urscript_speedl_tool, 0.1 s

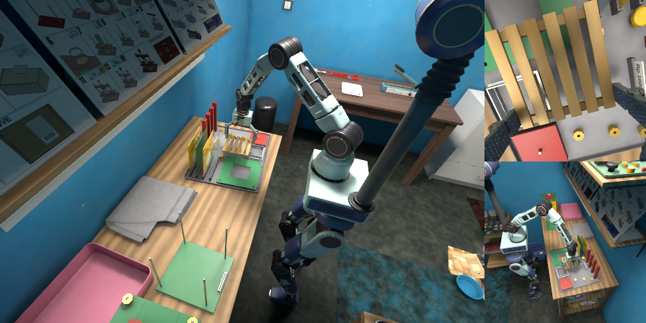R 46 851 1079, -2 100 1, -98 -2 22, 137. Base. Camera 928, 5 68 73, 100 -7 0

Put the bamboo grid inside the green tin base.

speedl(in_tool([0.197, -0.132, -0.145, 0.01, 0.02, 0.04]), a=5)
rq_move(18)
set_base([0.000, 0.000, 0.00])
